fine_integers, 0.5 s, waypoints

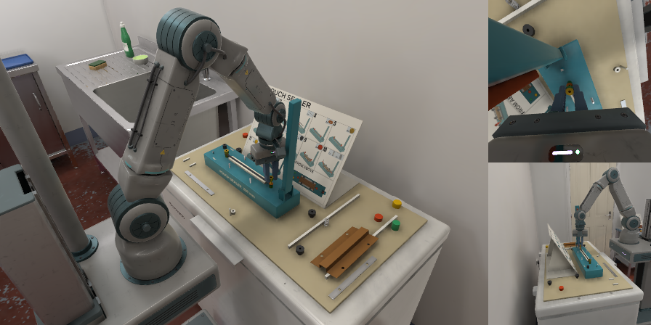R 479 27 107, 0 0 -100, -95 31 0, 15. Base. Camera -73 -601 764, 48 66 -58, 78 -62 -6
47853,2688,10707,18432,-25416,-44,1476,0,0,0

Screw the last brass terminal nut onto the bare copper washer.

47837,2604,10065,18419,-25423,-43,766,3,0,-2
